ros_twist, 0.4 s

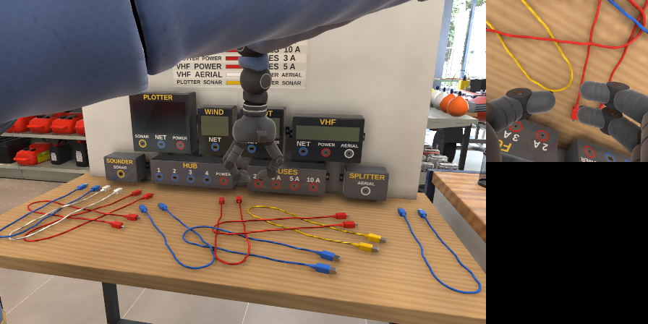R 773 -323 105, 8 4 -100, -43 90 0, 25, tips 0 -24 159, 15 23 160, -15 23 160. Base. Camera -103 -538 413, 93 26 -28, 27 -96 0

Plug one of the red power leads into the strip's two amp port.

twist: {linear: {x: 0.124, y: 0.107, z: -0.059}, angular: {x: 0.00, y: 0.00, z: 0.00}}
gripper: {position: 0.024}
thumb: {thumb_x: 0.000, thumb_y: 0.000, thumb_z: 0.000}
index: {index_x: 0.000, index_y: 0.000, index_z: 0.000}
middle: {middle_x: 0.000, middle_y: 0.000, middle_z: 0.000}
cmd_vel: {linear: {x: 0.000, y: 0.000}, angular: {z: 0.000}}
